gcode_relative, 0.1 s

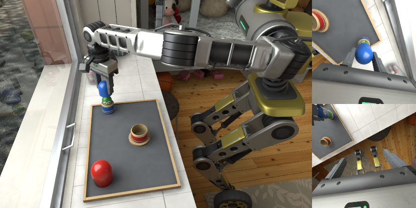R 402 -30 330, 0 0 -100, 0 -100 0, 110. L 588 146 126, 0 0 -100, 87 -50 0, 47. Base. Camera 361 761 612, 4 -75 -66, -100 -8 3

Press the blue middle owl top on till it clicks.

T2 G91 G1 X0.3 Y-0.1 Z-10.0 A0.0 B0.0 C0.0 S34.2
